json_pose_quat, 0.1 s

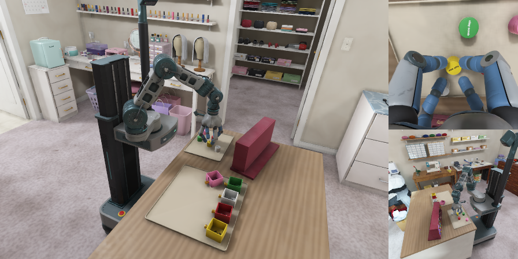R 403 90 50, 0 0 -100, 71 70 0, 34, tips 0 -27 158, 27 0 157, 0 27 157, -30 0 157. Base. Camera 765 -961 744, -35 79 -50, 90 43 5
{"arm": {"position": [0.403, 0.090, 0.050], "rotation": [0.001, -0.385, -0.923, 0.001], "gripper": 0.034, "thumb": [0.000, -0.027, 0.158], "index": [0.027, 0.000, 0.157], "middle": [0.000, 0.027, 0.157], "ring": [-0.030, 0.000, 0.157]}, "base": [0.000, 0.000, 0.000]}

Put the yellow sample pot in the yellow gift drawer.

{"arm": {"position": [0.404, 0.090, 0.046], "gripper": 0.030, "thumb": [0.000, -0.025, 0.158], "index": [0.024, 0.000, 0.157], "middle": [0.000, 0.024, 0.157], "ring": [-0.026, 0.000, 0.157]}}
